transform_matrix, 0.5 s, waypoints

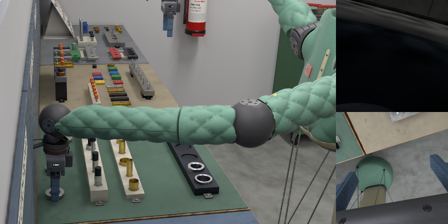R 623 -401 305, 0 0 -100, 0 -100 0, 110. L 1029 361 19, 5 0 -100, 9 -100 0, 66. Base. Camera 922 1613 737, -15 -92 -36, -99 14 5
right matrix: 1.000 0.001 -0.002 0.623 0.001 -1.000 0.002 -0.401 -0.002 -0.002 -1.000 0.305; gripper: 0.110
left matrix: 0.995 0.089 0.050 1.029 0.089 -0.996 0.002 0.361 0.050 0.003 -0.999 0.019; gripper: 0.066
base: 0.000 0.000 0.000

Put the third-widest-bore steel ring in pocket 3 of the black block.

right matrix: 1.000 0.000 -0.002 0.623 0.000 -1.000 0.001 -0.401 -0.002 -0.001 -1.000 0.305
left matrix: 0.995 0.089 0.051 1.029 0.089 -0.996 0.002 0.361 0.051 0.003 -0.999 0.019; gripper: 0.043
